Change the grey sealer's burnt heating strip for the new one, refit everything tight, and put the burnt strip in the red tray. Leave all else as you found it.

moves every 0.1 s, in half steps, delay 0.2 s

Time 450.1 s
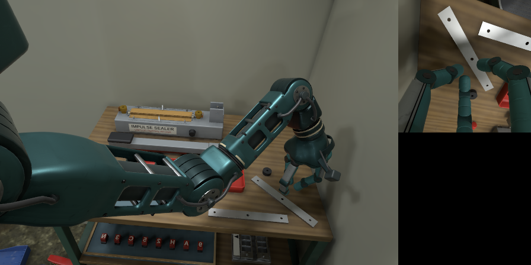C539 R561628367495600496405497532019t500489653i526515653m489506653e499596338

R499530498
R497540499
R497538499
R497534497
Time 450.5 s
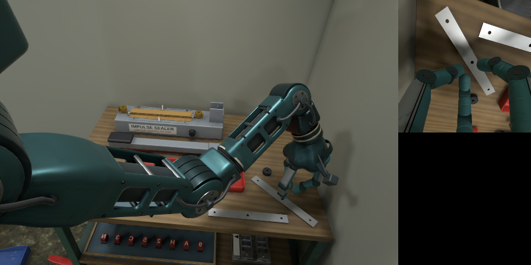C539 R561632367495600495405496532017t500489653i526515653m491505652e499596337

R499522498
R499512498
hold
hold
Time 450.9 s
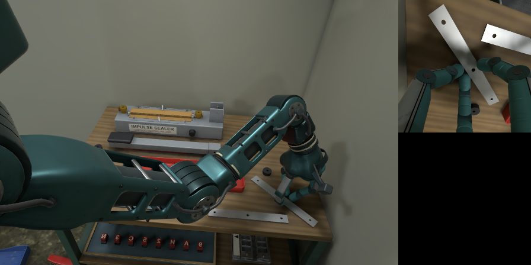C539 R561638366495600495405497532017t500489653i526515653m491505652e497599336

Rt500503500i497499500m502499500
Rt500505500i496497500m504497500
Rt500506500
Ri496497500m504498500
Ri495497500
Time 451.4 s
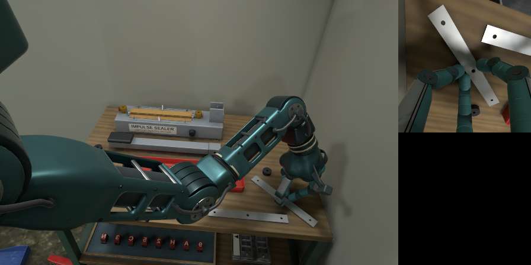C539 R561638366495600495405497532013t500492653i524514653m492505653e497599336

hold
Rt500507497i495497498m507496496
Rt500513493i488493494m515491490
Rt500518489i481489489m522487484
Rt500518489i479488488m523487483
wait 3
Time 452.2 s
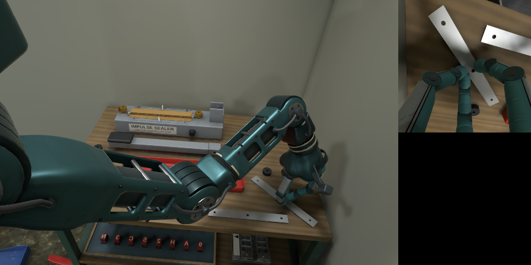C539 R561638366495600495405497532008t500495653i521512653m493504654e497599336

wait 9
R501486502
R499468503
R500454504
R494450507
R485444520500496500500
R473444536500490500500
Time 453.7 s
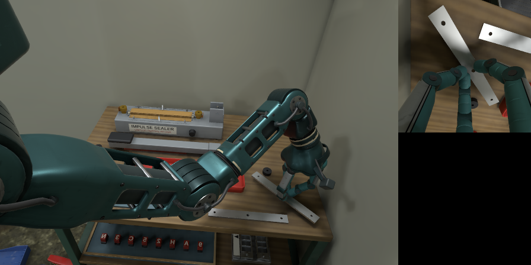C539 R560632367495600495405497532008t500495653i521512653m493504654e498597337

R456450559500484500500
R442460576501482502500
R435466584501480502500
R432468583500478500500
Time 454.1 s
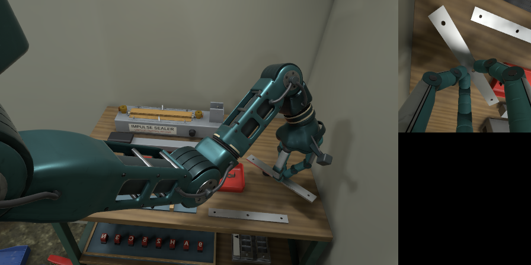C539 R555621374495600495404497526008t500495653i521512653m493504654e497594342

R429470580500478500500
R429470580502480499500
R426474579503480501500
R425474578503480501500
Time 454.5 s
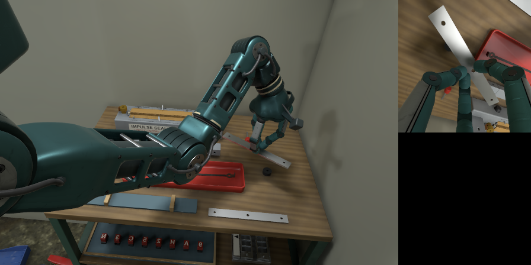C539 R541614392496600494401497511008t500495653i521512653m493504654e491590352

R423476577500480500500
R422478575500480500500
R419480574502480499500
R418480572503480501500
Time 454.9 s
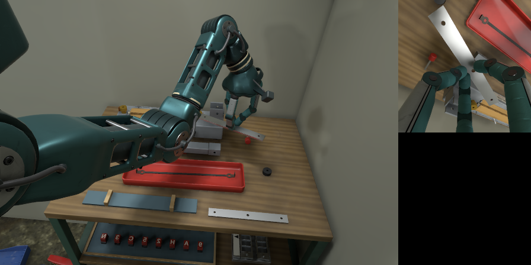C539 R526609408497600495400497497008t500495653i521512653m493504654e483585361

R416482571503478501500
R415488569500478500500
R412494568502480499500
R411502564502480499500
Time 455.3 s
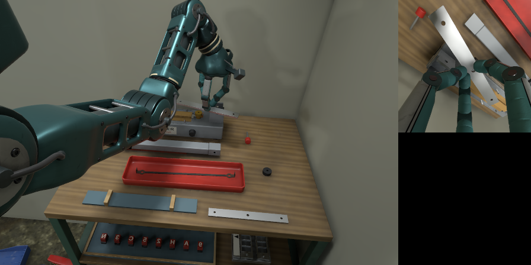C539 R509605424498600495402497481008t500495653i521512653m493504654e473579369

R412516562503480501500
R414530556501480502500
R420538551500482500500
R434540543502486499500
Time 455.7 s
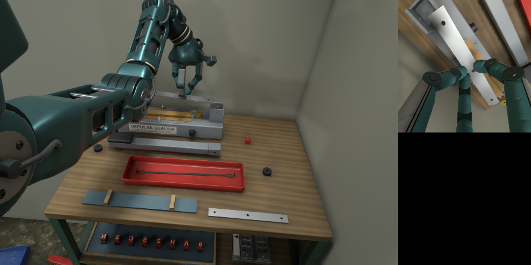C539 R490606438499600495406497467008t500495653i521512653m493504654e463573375

R457542526502492499500
R479538512503496501500
R495522504
R501508502
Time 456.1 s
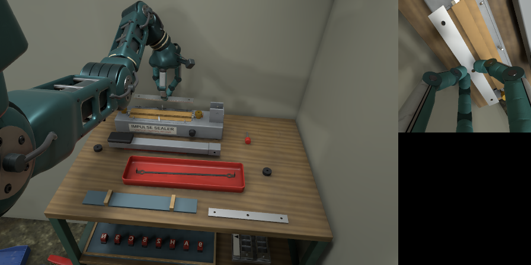C539 R476614447500600495410498457008t500495653i521512653m493504654e455570378

hold
hold
R499508498
R501518497500498500500
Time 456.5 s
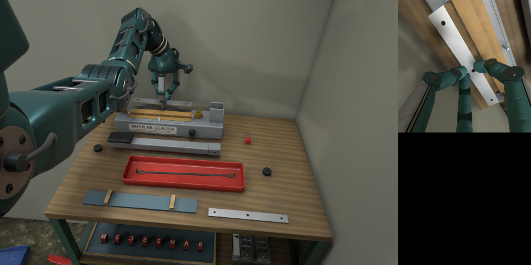C539 R476617447499600496410497457008t500495653i521512653m493504654e455571377

R501522497
R502518499
R500516500
R500514500
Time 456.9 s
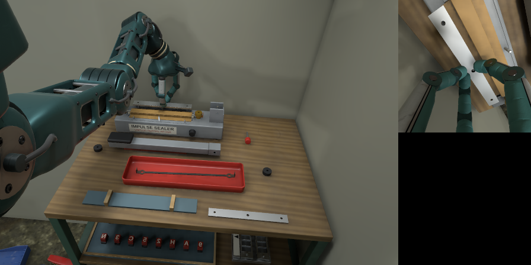C539 R476620447499600496410497456008t500495653i521512653m493504654e455572377

R500510500
hold
hold
hold
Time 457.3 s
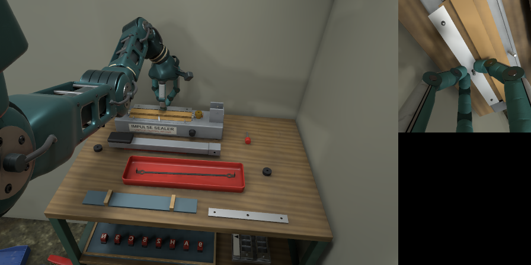C539 R476623447499600496410497456008t500495653i521512653m493504654e455573376

hold
Rt500514491i483490491m519489486
Rt500495500i505503500m497502500
Ri504502499
Rm498501499
Rt500498500i506503500
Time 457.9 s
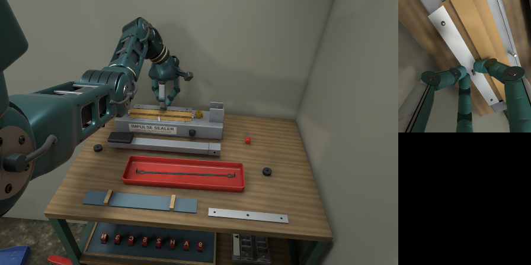C539 R476623447499600496410497456011t500493653i521512652m492504653e455573376

Ri504503501
Ri506504502
hold
hold
Ri505503502
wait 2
R501498497i505503502
R501490497i506503502e499492498
R499476498e499476498
